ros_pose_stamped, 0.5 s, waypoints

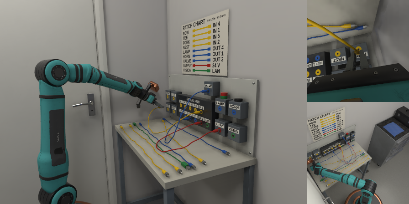R 767 220 114, 80 -7 -60, 9 100 0, 12. Camera 63 -1054 406, 45 88 -18, 89 -46 -3
pose: {position: {x: 0.7670, y: 0.2196, z: 0.1137}, orientation: {x: 0.039, y: 0.892, z: -0.019, w: 0.449}}
gripper: {position: 0.0123}

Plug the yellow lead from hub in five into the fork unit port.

pose: {position: {x: 0.7957, y: 0.2171, z: 0.0923}, orientation: {x: 0.039, y: 0.892, z: -0.019, w: 0.450}}
gripper: {position: 0.0004}
